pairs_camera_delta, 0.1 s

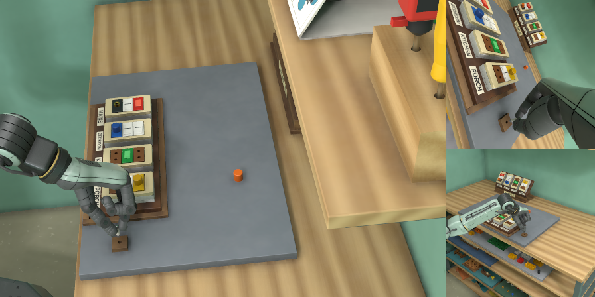R -196 141 1335, 23 89 38, 87 -37 34, 0, tips 19 46 149, 22 68 150, 8 52 83, -14 50 73. Camera 1071, -5 -73 -68

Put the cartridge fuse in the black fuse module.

position x=-4 y=-36 z=-7 rotation rx=+0.1 ry=+0.7 rz=+0.7 thumb thumb_x=+0 thumb_y=+4 thumb_z=-1 index index_x=+0 index_y=-3 index_z=-2 middle middle_x=+0 middle_y=+0 middle_z=+0 ring ring_x=+0 ring_y=+0 ring_z=+0
